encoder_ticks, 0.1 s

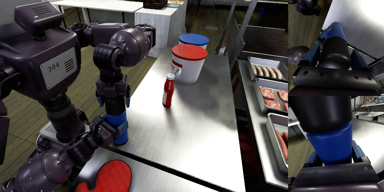R joints 21 45 -21 125 -77 31 -50, 508 -99 129, 31 95 0, 95 -31 0, 74. L joints 103 28 -65 99 -84 97 -157, 508 -99 234, 1 -1 -100, 94 33 0, 85. Torso joints 217. Camera 744 -447 606, -26 72 -65, 94 35 2
2292,2558,1810,3474,1171,2406,1482,74,3221,2362,1308,3175,1090,3155,262,85,217

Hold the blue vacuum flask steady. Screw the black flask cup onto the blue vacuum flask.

2292,2558,1810,3474,1171,2405,1482,64,3226,2365,1297,3177,1093,3147,552,85,217
